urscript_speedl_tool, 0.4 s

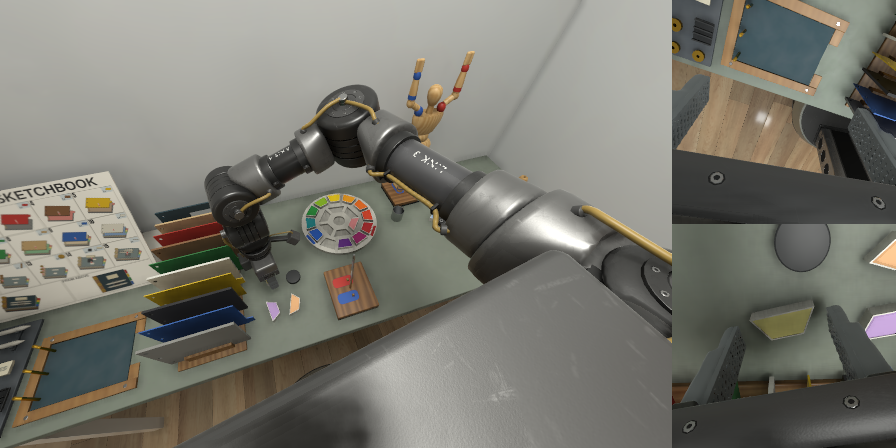R -175 598 289, 0 100 0, 48 0 -88, 65. L -569 331 109, 0 100 0, 91 0 42, 110. Base. Head -25 53. Camera 640, 0 80 60, 100 0 0

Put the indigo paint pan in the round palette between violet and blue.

speedl(in_tool([0.000, -0.001, 0.010, 0.00, 0.00, 0.00]), a=5) # right
rq_move(104) # right
speedl(in_tool([0.000, 0.000, 0.000, 0.00, 0.00, 0.00]), a=5) # left
rq_move(0) # left
set_base([0.000, 0.000, 0.000])
set_head([0.00, 0.00])
